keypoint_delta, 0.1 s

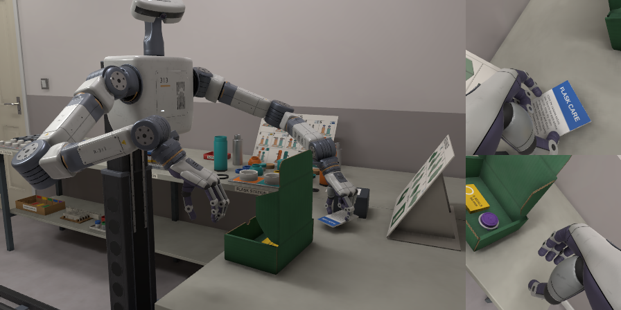R -63 317 876, 5 100 -1, 99 -5 -14, 40, tips 15 19 124, 21 75 125, 4 74 125, -13 75 122, -27 76 110. L 334 442 1207, 1 100 -1, -48 1 88, 40, tips 16 -9 117, 15 -84 116, 6 -44 67, -10 -41 59, -21 -40 54. Base. Camera 1280, 0 20 98, 100 0 0

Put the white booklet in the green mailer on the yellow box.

R500500500495500501504500500t500500500i500500500m500500500l500500500 L500500500507499487493500514t500485498i501515497m500500500r500500500l500500499 B500500500
